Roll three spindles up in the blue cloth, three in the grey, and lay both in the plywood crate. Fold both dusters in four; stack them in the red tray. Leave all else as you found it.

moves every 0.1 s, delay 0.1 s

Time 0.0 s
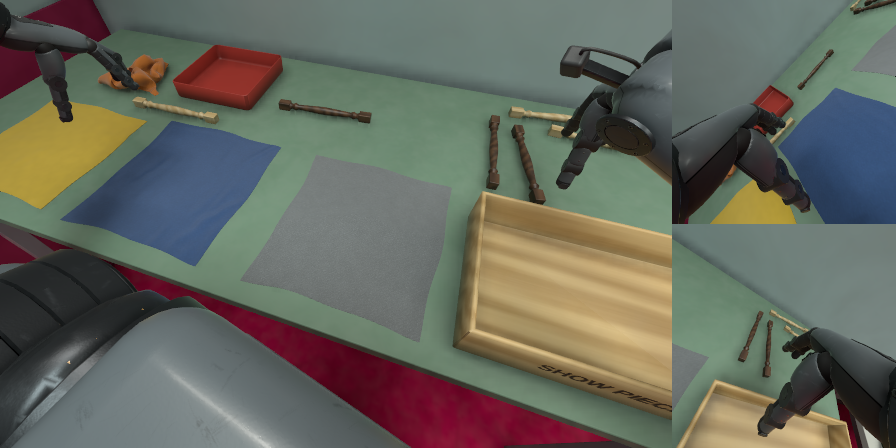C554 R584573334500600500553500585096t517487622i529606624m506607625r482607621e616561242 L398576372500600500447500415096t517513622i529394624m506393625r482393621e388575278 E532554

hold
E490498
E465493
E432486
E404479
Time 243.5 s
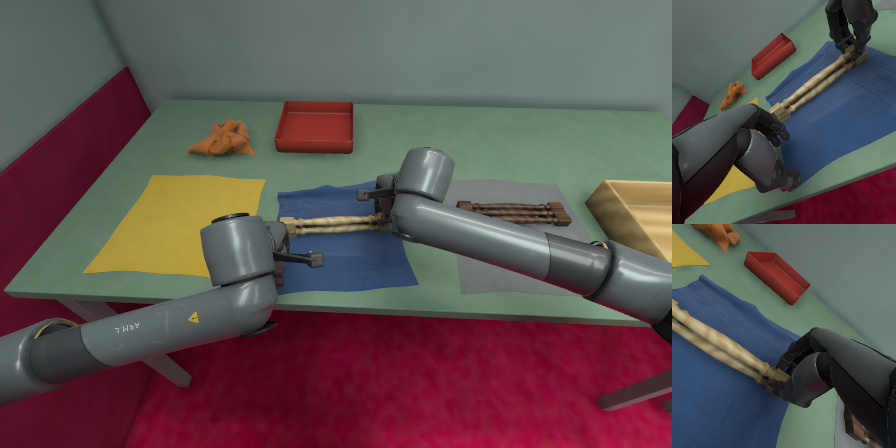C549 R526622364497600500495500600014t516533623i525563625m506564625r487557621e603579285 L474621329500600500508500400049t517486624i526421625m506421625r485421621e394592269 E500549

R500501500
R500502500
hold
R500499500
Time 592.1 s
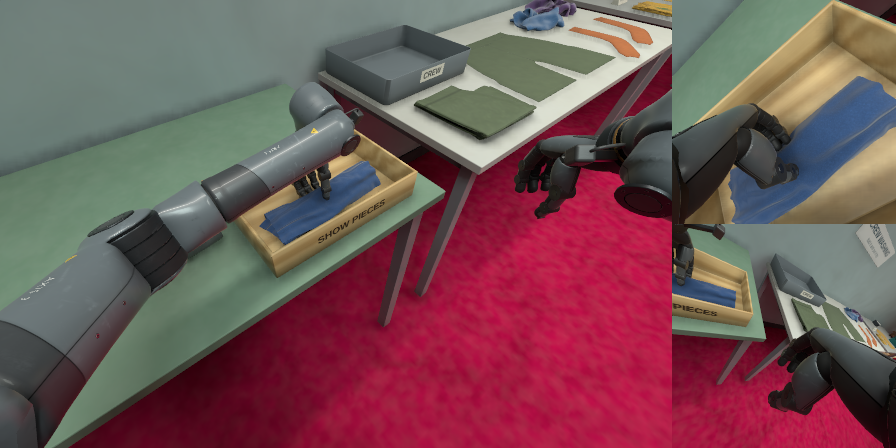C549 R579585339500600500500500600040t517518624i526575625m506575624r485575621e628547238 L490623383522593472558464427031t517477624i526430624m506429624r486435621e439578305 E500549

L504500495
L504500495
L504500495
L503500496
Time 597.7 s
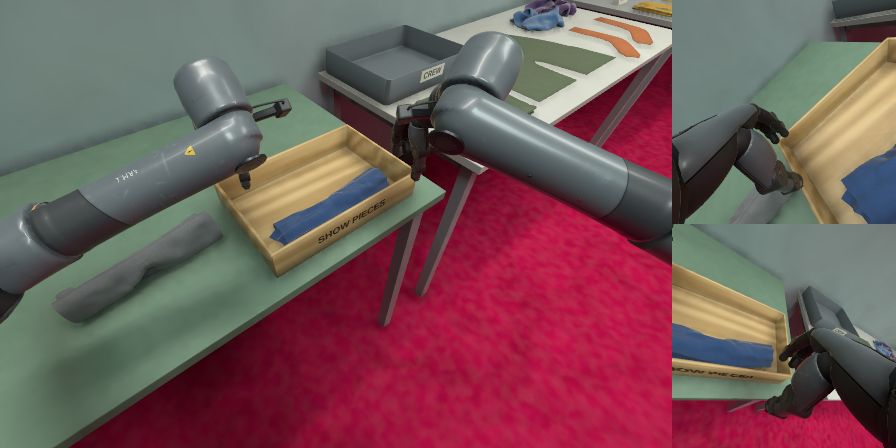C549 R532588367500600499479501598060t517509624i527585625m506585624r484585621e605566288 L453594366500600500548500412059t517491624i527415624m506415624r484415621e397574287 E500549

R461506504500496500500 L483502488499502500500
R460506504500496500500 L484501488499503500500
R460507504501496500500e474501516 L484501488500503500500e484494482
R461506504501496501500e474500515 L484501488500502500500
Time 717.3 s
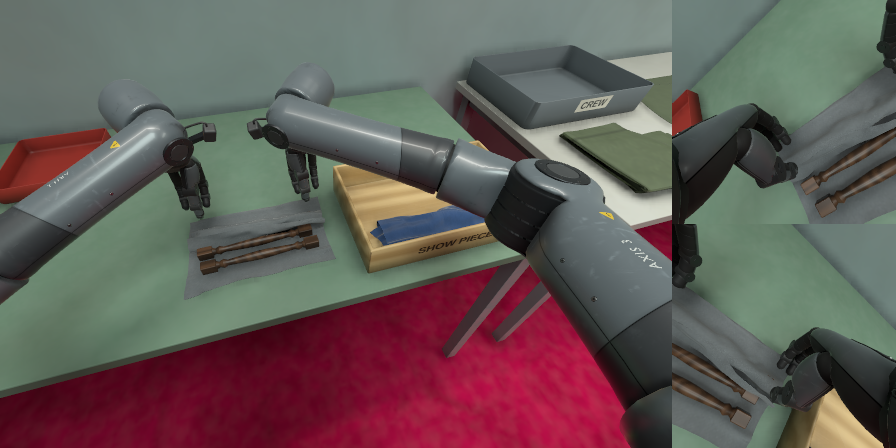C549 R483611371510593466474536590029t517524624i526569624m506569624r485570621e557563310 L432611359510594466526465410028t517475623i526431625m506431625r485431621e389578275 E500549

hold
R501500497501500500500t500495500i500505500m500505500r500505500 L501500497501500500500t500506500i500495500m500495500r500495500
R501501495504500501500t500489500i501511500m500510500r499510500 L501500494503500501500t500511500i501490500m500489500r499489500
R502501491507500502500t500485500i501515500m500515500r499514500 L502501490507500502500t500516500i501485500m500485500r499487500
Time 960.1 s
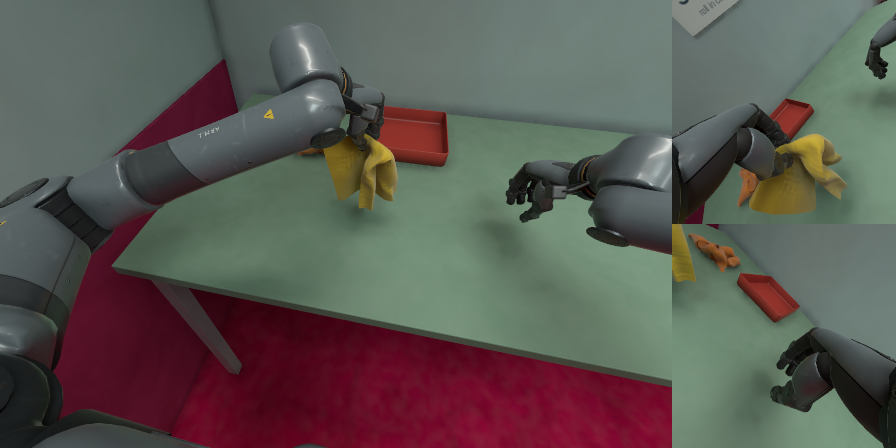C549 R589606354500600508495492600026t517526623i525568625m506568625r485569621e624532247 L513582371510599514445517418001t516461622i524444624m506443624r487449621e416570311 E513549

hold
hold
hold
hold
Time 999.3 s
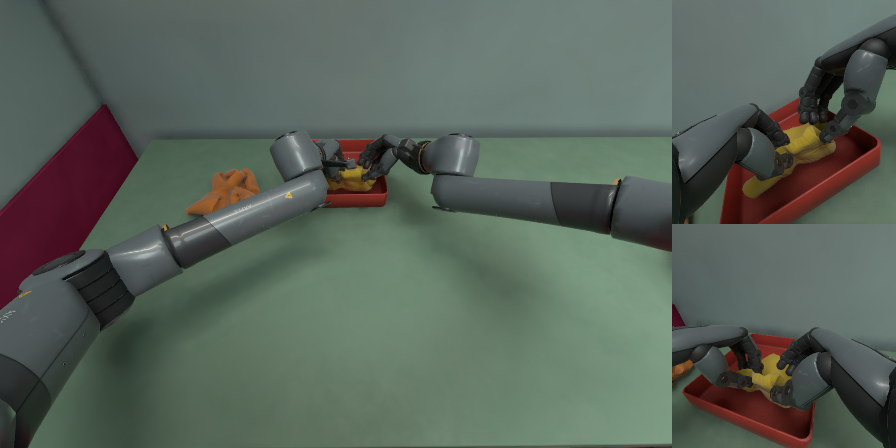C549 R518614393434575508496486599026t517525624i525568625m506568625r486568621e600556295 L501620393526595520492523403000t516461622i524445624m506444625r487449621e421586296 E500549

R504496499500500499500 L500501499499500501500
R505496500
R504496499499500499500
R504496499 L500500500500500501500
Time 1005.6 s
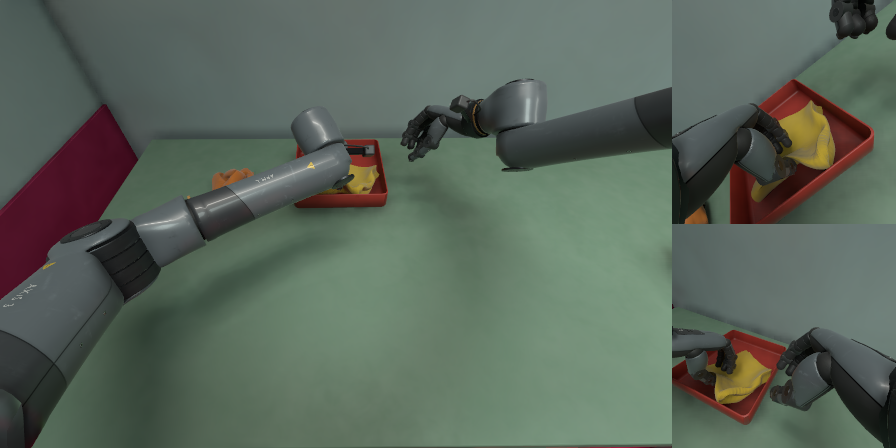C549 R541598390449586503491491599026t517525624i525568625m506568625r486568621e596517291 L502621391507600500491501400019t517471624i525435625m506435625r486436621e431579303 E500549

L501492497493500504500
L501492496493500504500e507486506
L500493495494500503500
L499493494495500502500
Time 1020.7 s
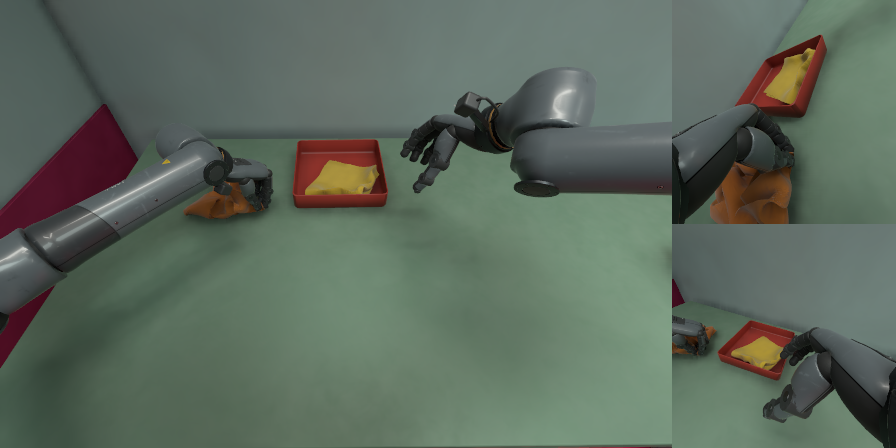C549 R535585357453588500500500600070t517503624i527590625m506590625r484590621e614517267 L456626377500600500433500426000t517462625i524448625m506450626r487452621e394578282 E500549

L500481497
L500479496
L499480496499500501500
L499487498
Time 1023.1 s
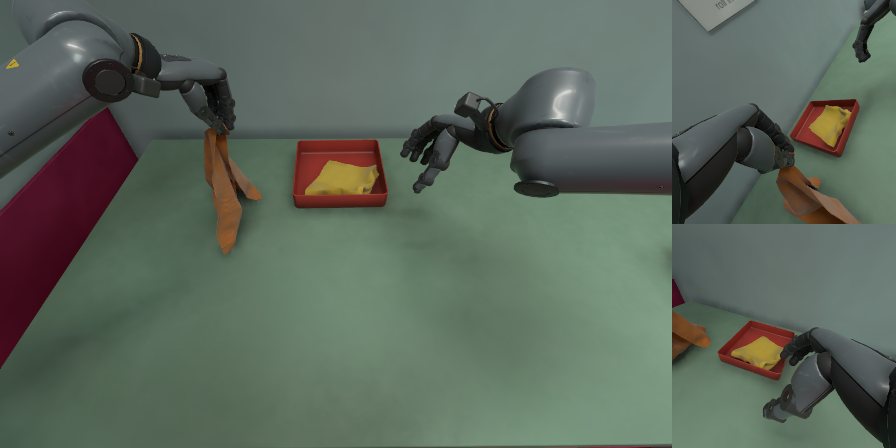C549 R535585357453588500499500600070t517503624i527590625m506590625r484590621e614517267 L452569368511598517446520418000t517461625i524447625m506449626r487452621e382558273 E500549

L503471489505496496500
L504472488505496497500
L506472488505496497500
L507473487505496497500
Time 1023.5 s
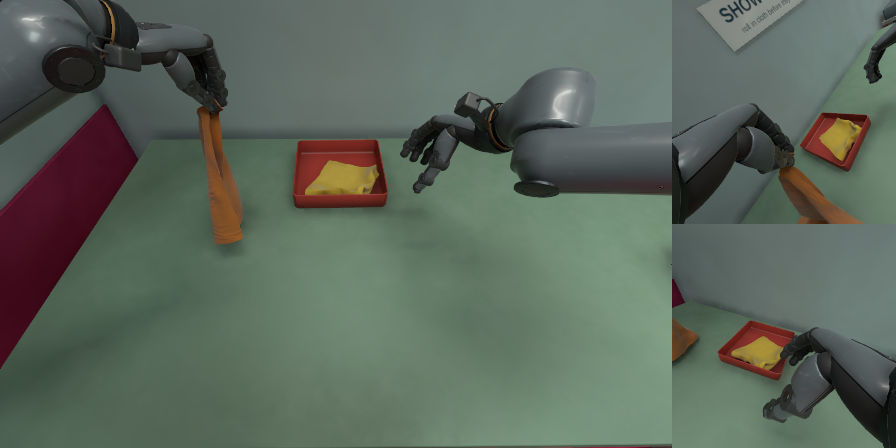C549 R535585357453588500499500600070t517503624i527590625m506590625r484590621e614517267 L453556363514596526453530417000t517461625i524447625m506449626r487452621e380555269 E500549

L507474486505496497500
L506475486505495498500
L506476487505495498500
L507477487505496497500
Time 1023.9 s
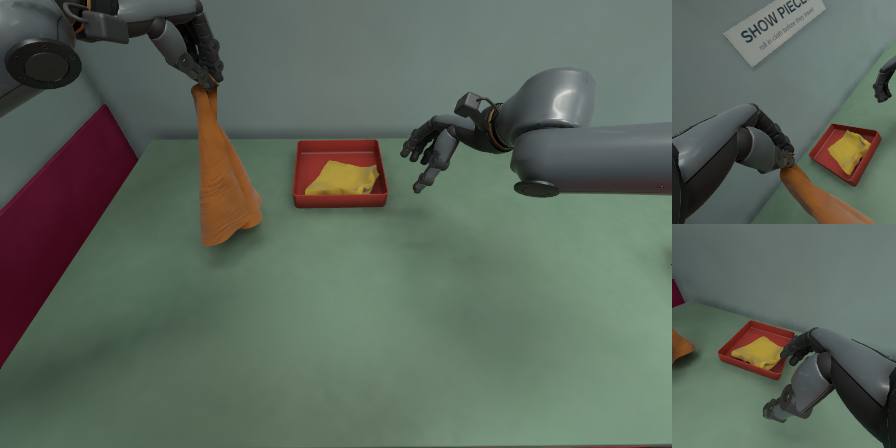C549 R535585357453588500500500600070t517503624i527590625m506590625r484590621e614517267 L456545357516593534460538416000t517461625i524447625m506449626r487452621e378552267 E500549

L508479487505496497500
L507482488505496498500
L507484488505497498500
L506487489504497499500e499493497
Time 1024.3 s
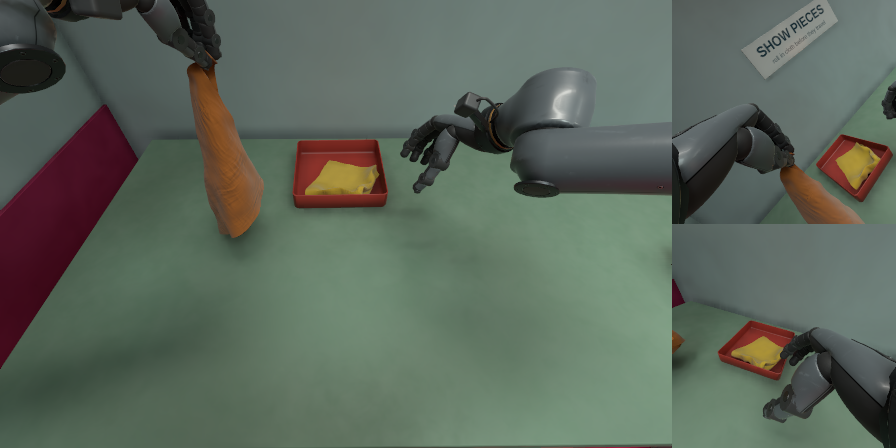C549 R535585357453588500500500600070t517503624i527590625m506590625r484590621e614517267 L460536352517589543467546418000t516461625i524447625m506449626r487452621e378549265 E500549

L505490490503497499500
L504493493502498499500
L503496496
L501497499501500500500
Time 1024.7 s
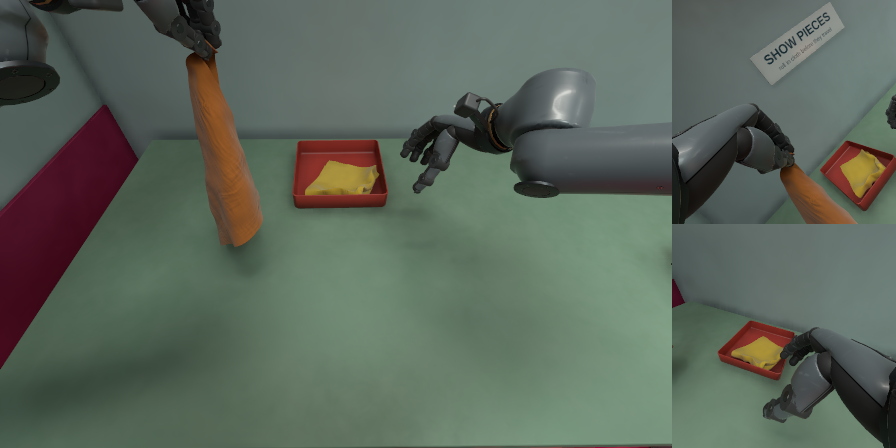C549 R535585357453588500500500600070t517503624i527590625m506590625r484590621e614517267 L462532349517587547471550418000t516461625i524447625m506449626r487452621e377547264 E500549

L500499500
hold
hold
hold
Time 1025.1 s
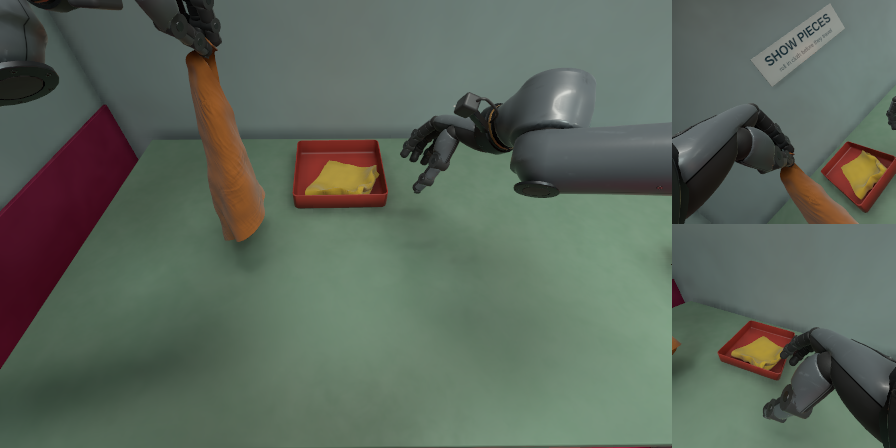C549 R535585357453588500500500600070t517503624i527590625m506590625r484590621e614517267 L462532349517586548471550419000t516461625i524447625m506449626r487452621e377547264 E500549

hold
hold
hold
hold
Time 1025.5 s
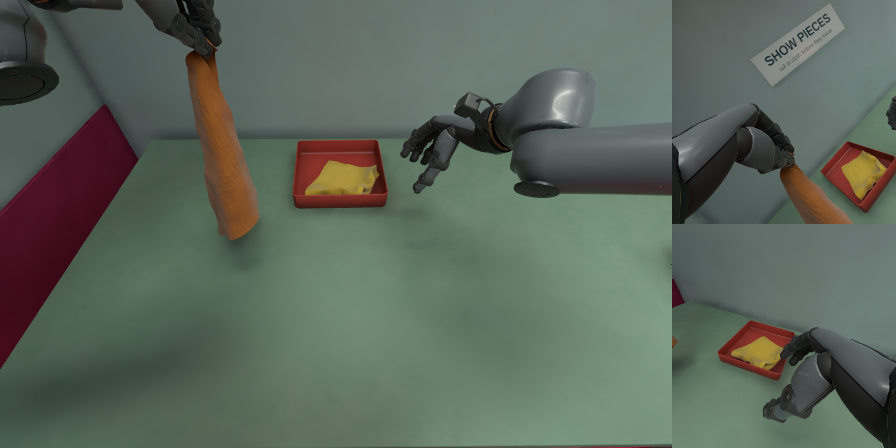C549 R535585357453588500500500600070t517503624i527590625m506590625r484590621e614517267 L462532349517586547471550419000t516461625i524447625m506449626r487452621e377547264 E500549

hold
hold
hold
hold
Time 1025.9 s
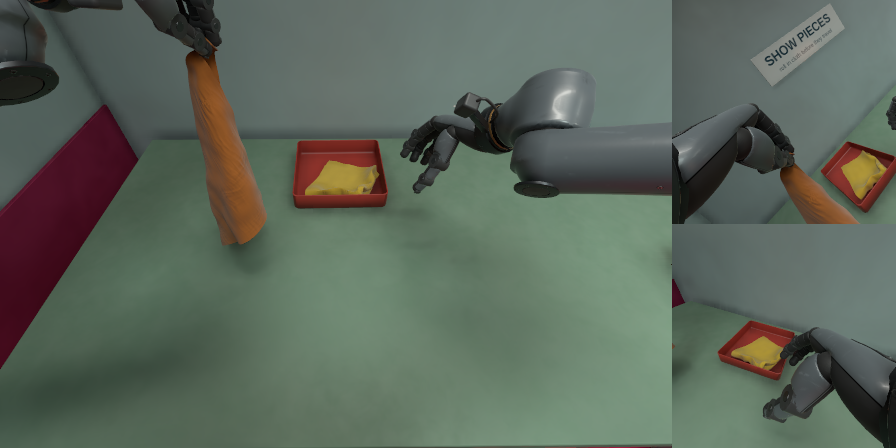C549 R535585357453588500500500600070t517503624i527590625m506590625r484590621e614517267 L462532349517586547471550419000t516461625i524447625m506449626r487452621e377547264 E500549

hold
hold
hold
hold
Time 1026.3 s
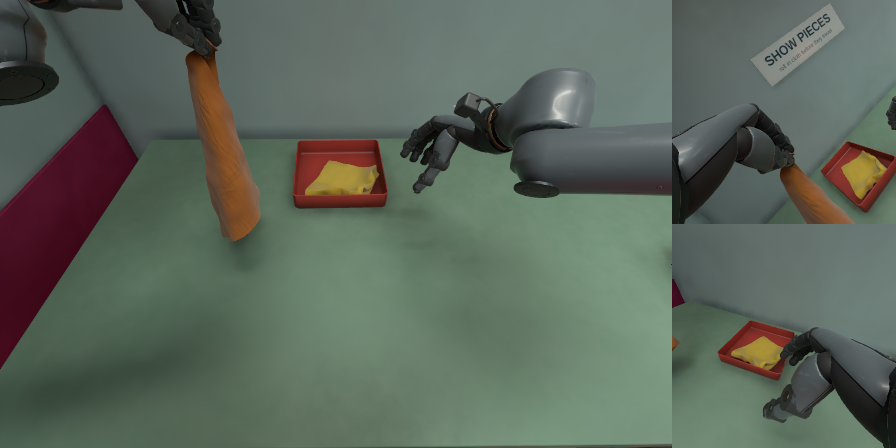C549 R535585357453588500500500600070t517503624i527590625m506590625r484590621e614517267 L462532349517586547471550419000t516461625i524447625m506449626r487452621e377547264 E500549

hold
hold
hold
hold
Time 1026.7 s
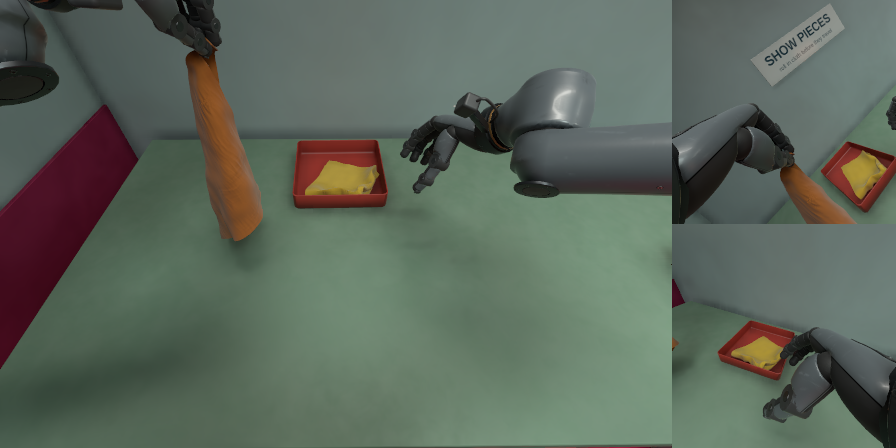C549 R535585357453588500500500600070t517503624i527590625m506590625r484590621e614517267 L462532349517586547471550419000t516461625i524447625m506449626r487452621e377547264 E500549

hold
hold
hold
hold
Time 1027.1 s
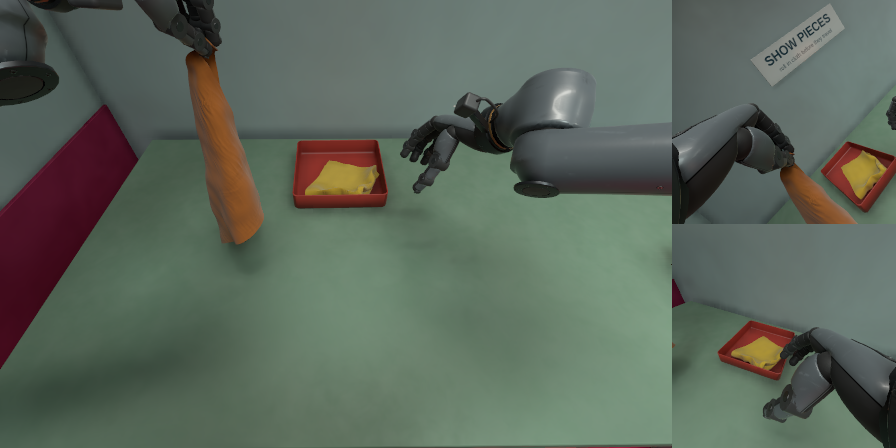C549 R535585357453588500500500600070t517503624i527590625m506590625r484590621e614517267 L462532349517586547471550419000t516461625i524447625m506449626r487452621e377547264 E500549

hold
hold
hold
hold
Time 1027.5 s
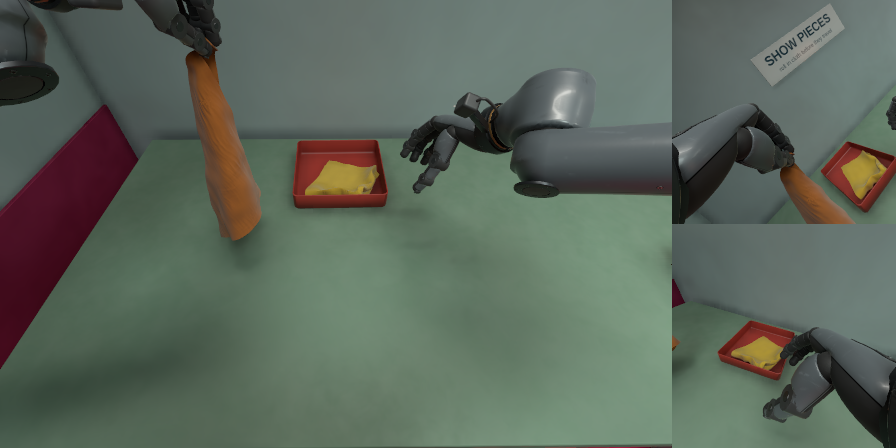C549 R535585357453588500500500600070t517503624i527590625m506590625r484590621e614517267 L462532349517586547471550419000t516461625i524447625m506449626r487452621e377547264 E500549

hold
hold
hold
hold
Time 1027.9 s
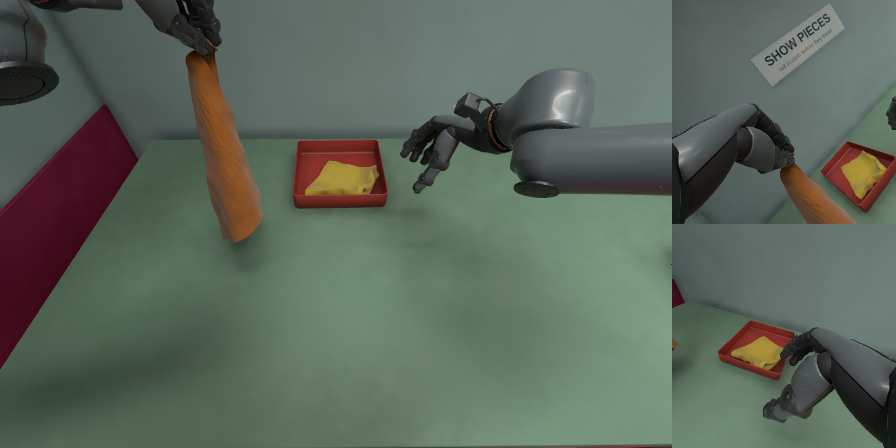C549 R535585357453588500500500600070t517503624i527590625m506590625r484590621e614517267 L462532349517586547471550419000t516461625i524447625m506449626r487452621e377547264 E500549

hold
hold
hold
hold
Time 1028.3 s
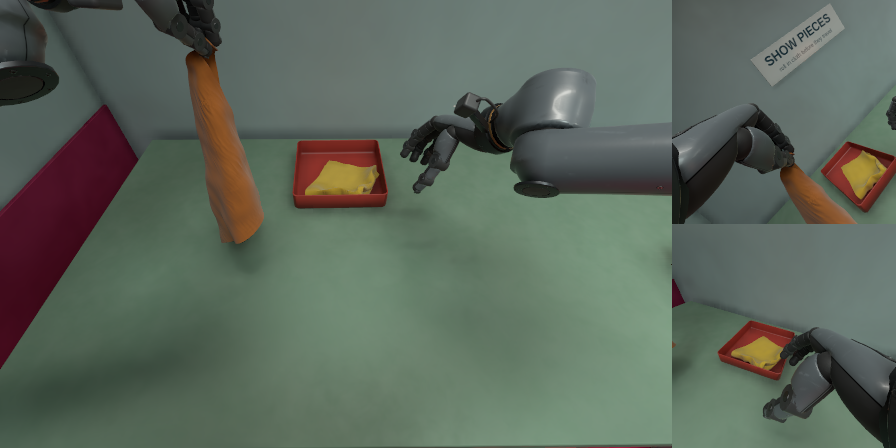C549 R535585357453588500500500600070t517503624i527590625m506590625r484590621e614517267 L462532349517586547471550419000t516461625i524447625m506449626r487452621e377547264 E500549

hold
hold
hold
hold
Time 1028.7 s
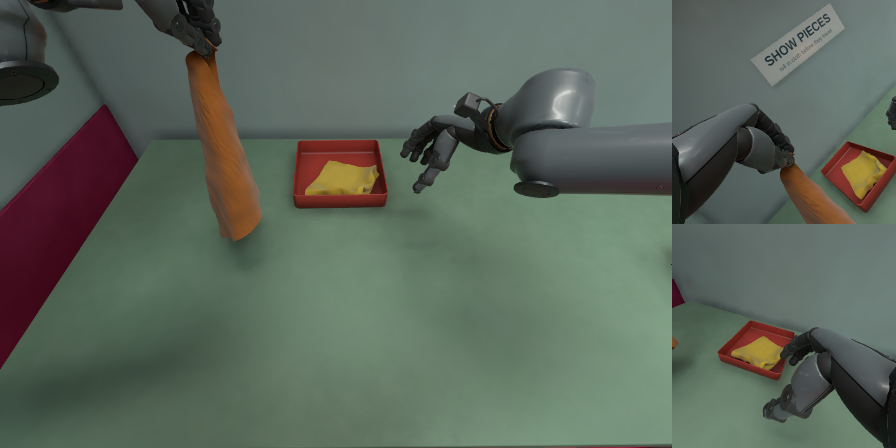C549 R535585357453588500500500600070t517503624i527590625m506590625r484590621e614517267 L462532349517586547471550419000t516461625i524447625m506449626r487452621e377547264 E500549

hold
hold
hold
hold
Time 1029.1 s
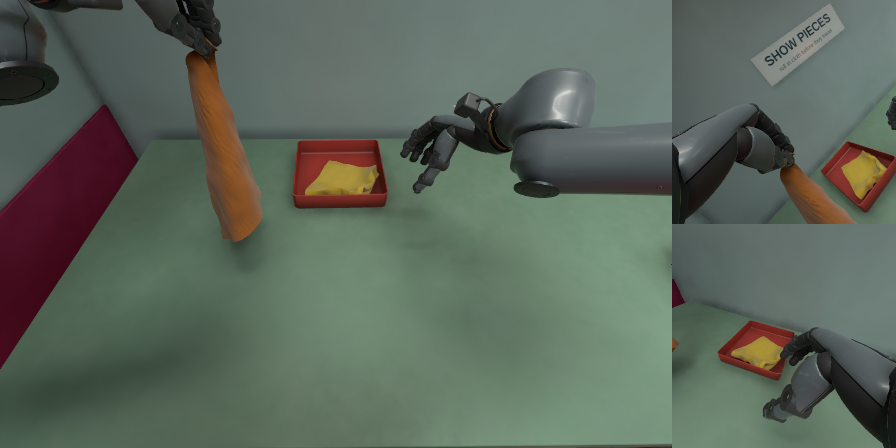C549 R535585357453588500500500600070t517503624i527590625m506590625r484590621e614517267 L462532349517586547471550419000t516461625i524447625m506449626r487452621e377547264 E500549

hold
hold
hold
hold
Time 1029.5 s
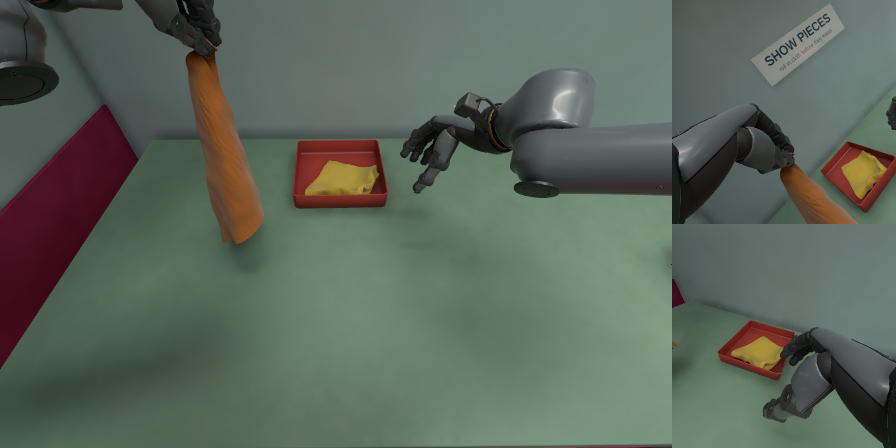C549 R535585357453588500500500600070t517503624i527590625m506590625r484590621e614517267 L462532349517586547471550419000t516461625i524447625m506449626r487452621e377547264 E500549

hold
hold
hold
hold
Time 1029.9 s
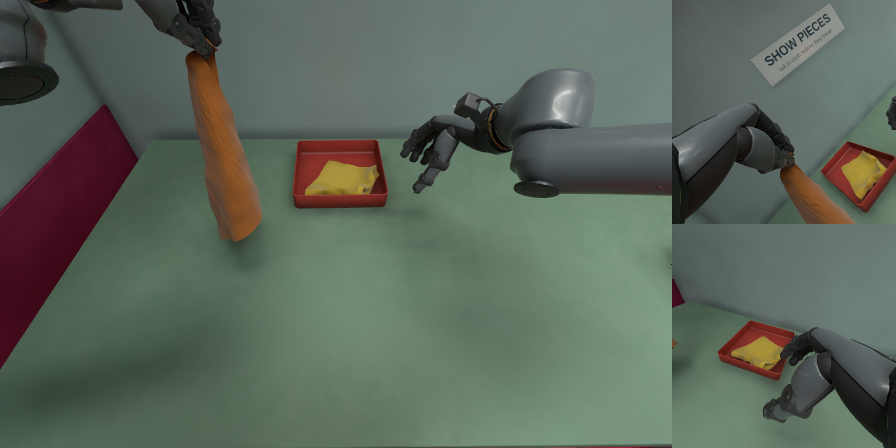C549 R535585357453588500500500600070t517503624i527590625m506590625r484590621e614517267 L462532349517586547471550419000t516461625i524447625m506449626r487452621e377547264 E500549

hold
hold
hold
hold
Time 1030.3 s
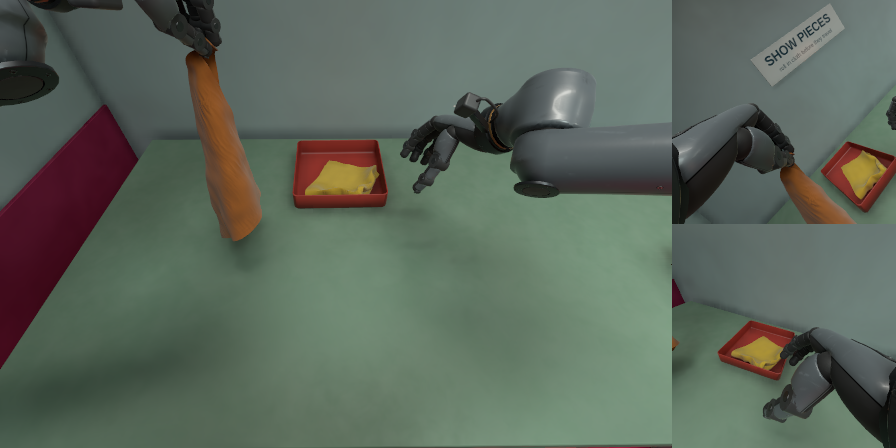C549 R535585357453588500500500600070t517503624i527590625m506590625r484590621e614517267 L462532349517586547471550419000t516461625i524447625m506449626r487452621e377547264 E500549

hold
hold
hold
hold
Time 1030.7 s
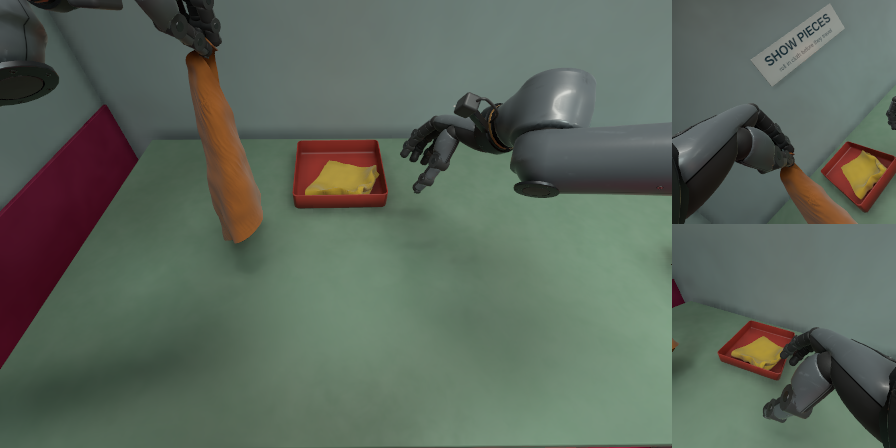C549 R535585357453588500500500600070t517503624i527590625m506590625r484590621e614517267 L462532349517586547471550419000t516461625i524447625m506449626r487452621e377547264 E500549

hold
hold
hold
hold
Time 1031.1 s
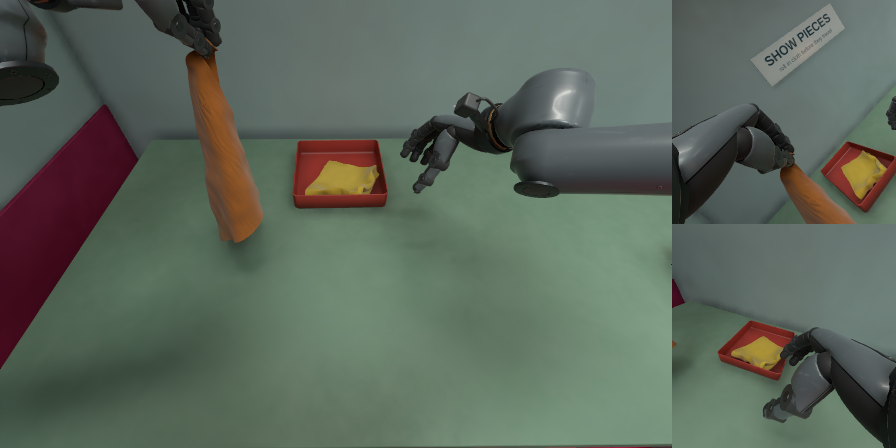C549 R535585357453588500500500600070t517503624i527590625m506590625r484590621e614517267 L462532349517586547471550419000t516461625i524447625m506449626r487452621e377547264 E500549

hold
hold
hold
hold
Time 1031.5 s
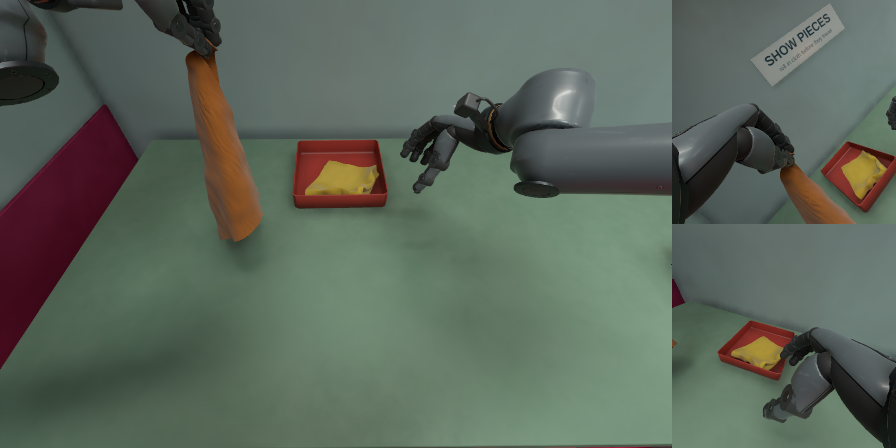C549 R535585357453588500500500600070t517503624i527590625m506590625r484590621e614517267 L462532349517586547471550419000t516461625i524447625m506449626r487452621e377547264 E500549

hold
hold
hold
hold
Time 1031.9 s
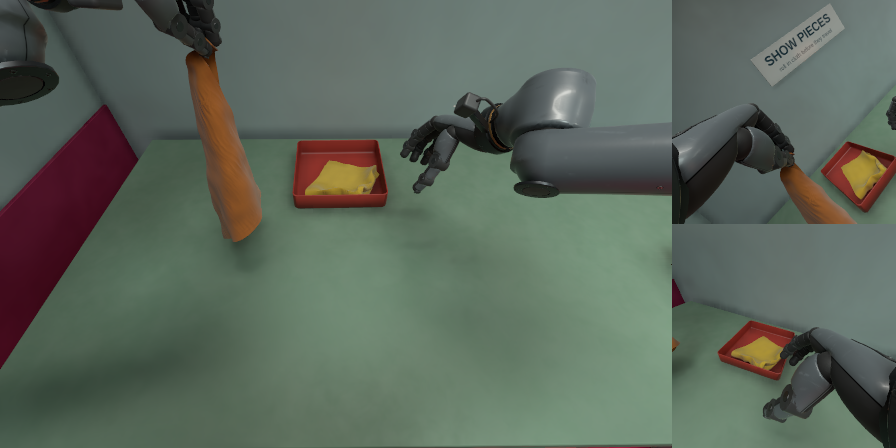C549 R535585357453588500500500600070t517503624i527590625m506590625r484590621e614517267 L462532349517586547471550419000t516461625i524447625m506449626r487452621e377547264 E500549

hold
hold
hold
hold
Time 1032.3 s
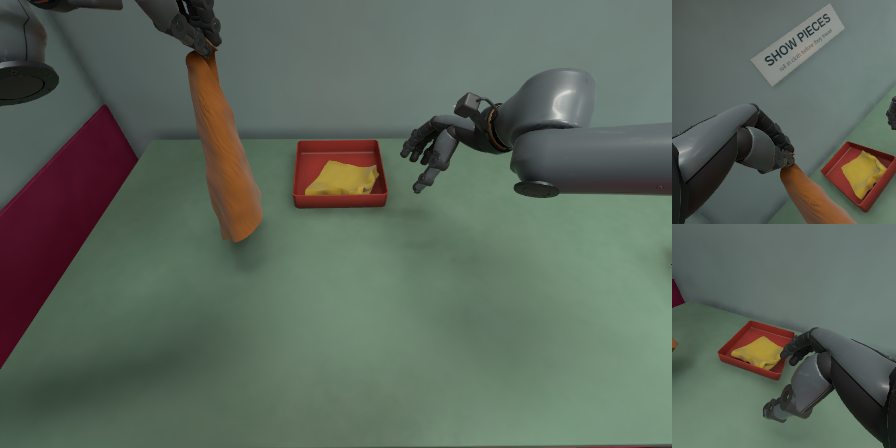C549 R535585357453588500500500600070t517503624i527590625m506590625r484590621e614517267 L462532349517586547471550419000t516461625i524447625m506449626r487452621e377547264 E500549

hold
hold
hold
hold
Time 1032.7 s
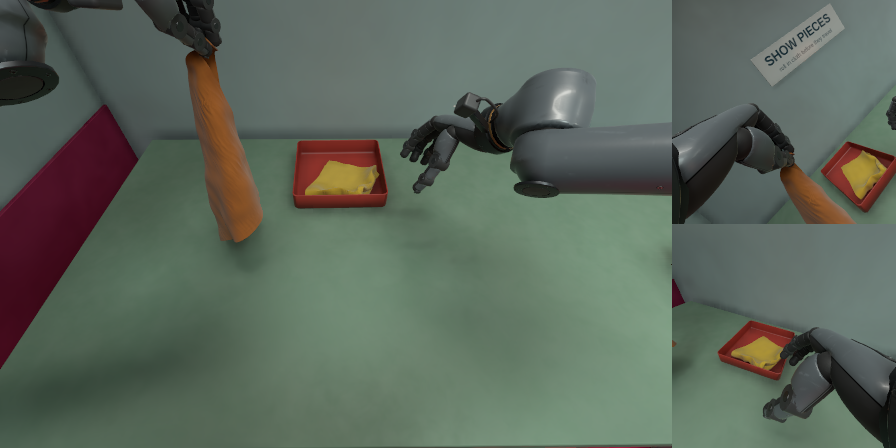C549 R535585357453588500500500600070t517503624i527590625m506590625r484590621e614517267 L462532349517586547471550419000t516461625i524447625m506449626r487452621e377547264 E500549

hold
Ri500499500m500499500
R500500499500499501500t500505500i499493500m500495500r501494500 L501500500500502500500
R499501498t500510500i499490500r501490500 L502499499500505500500
R499502497500498502500i500495500m500495500r500496500 L503499499500506500500
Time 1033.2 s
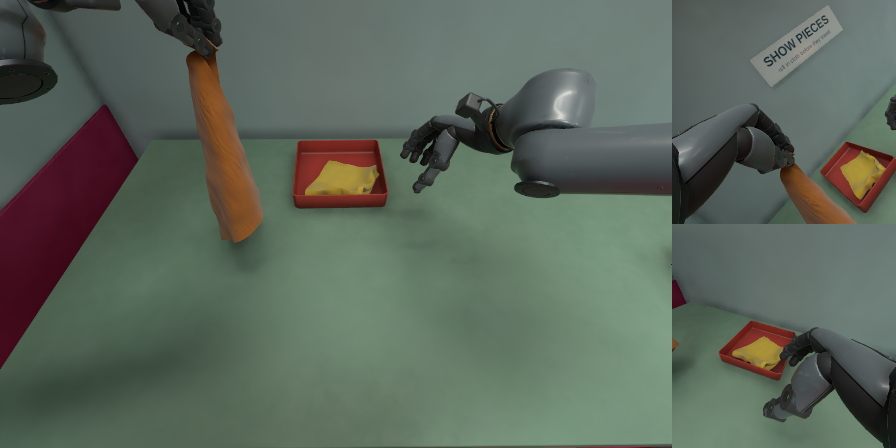C549 R535585357452588500499500600064t517506624i527586625m506587625r484587621e614517267 L462532348518586547469550419000t516461625i524447625m506449626r487452621e377547264 E500549

R499501497499498503500t500503500i500496500m500495500r500496500 L504500499500508500500
R499502497499498504500t500502500m500495500 L504500499500510500500
R499502497500498504500i500497500m500499500 L504500499500510500500
R499502496500497503500t500500499i500499500m500498500 L504499499500509499500
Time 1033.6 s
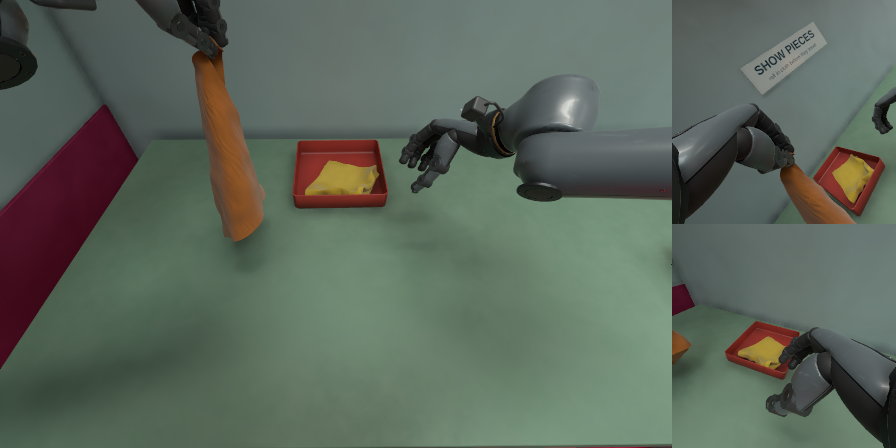C549 R534586356448586497496500600052t517512624i527580625m506581625r484581621e615517266 L464532348524586544458550424000t517461625i524447625m506449626r487452621e377549264 E500549

R499502496500497503500t500501500i500499500 L504499499500510499500
R498502497500497504500t500507500i500496500m500496500 L504499499500510500500
R499502497499498504500t500501500i500501500m500499500e503505498 L504499499500510500500
R499502497499498503500m500501500 L505500499500510500500
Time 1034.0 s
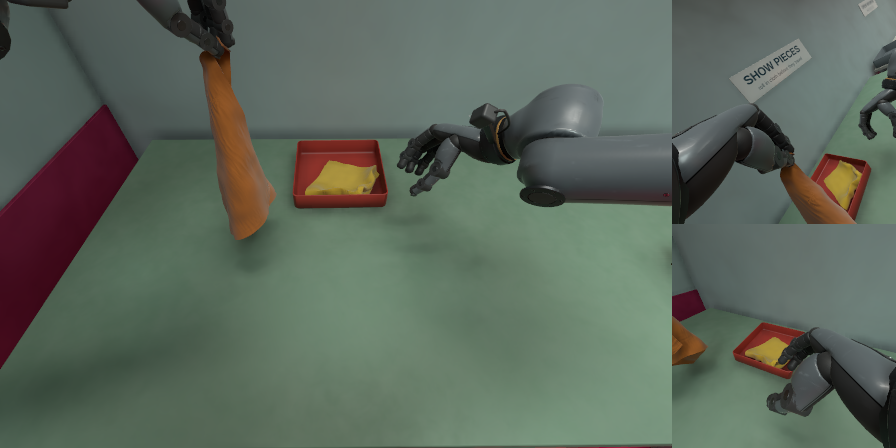C549 R533587354444583495491500600046t517516624i526577625m506579625r484581621e616518265 L466531348530586540448551431000t517461625i524447625m506450626r487452621e378551265 E500549

R499502496500498503500 L505500499499509500500
R498501496500497503500m500501500 L504499499500509500500
R498502496499497504500 L504499499500510500500
R498502497500498504500 L504499500500510500500
